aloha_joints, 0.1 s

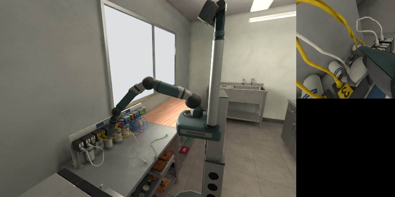R joints -11 62 75 20 -86, 719 98 172, 39 -53 -75, 13 84 -53, 10, tips 18 29 106, 18 65 108, 7 44 74. Torso joints 794. Base. Camera -6 1002 768, 37 -90 -25, -93 -37 -4
[-0.197, 1.076, 1.303, 0.352, -1.495, 0.10, 0.018, 0.029, 0.106, 0.018, 0.065, 0.108, 0.007, 0.044, 0.074, 0.794, 0.000, 0.000, 0.000]

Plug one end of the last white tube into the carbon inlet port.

[-0.201, 1.074, 1.309, 0.347, -1.496, 0.04, 0.018, 0.034, 0.106, 0.018, 0.061, 0.108, 0.007, 0.044, 0.074, 0.794, 0.000, 0.000, 0.000]
